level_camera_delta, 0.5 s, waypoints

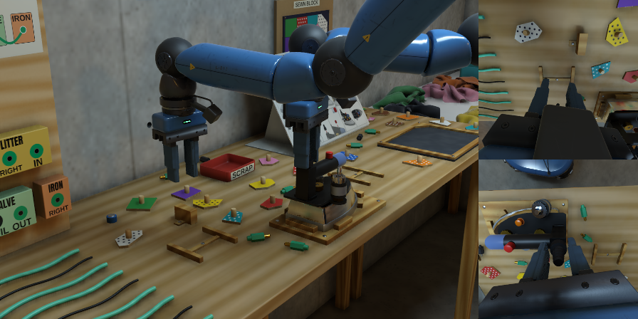R 126 378 1091, 0 100 0, -52 0 -85, 34. L -119 394 1069, 0 100 0, 77 0 63, 33. Base. Camera 536, -1 33 95, 100 2 0

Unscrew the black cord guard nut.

R499500500500619500500 L500500500 B500500500
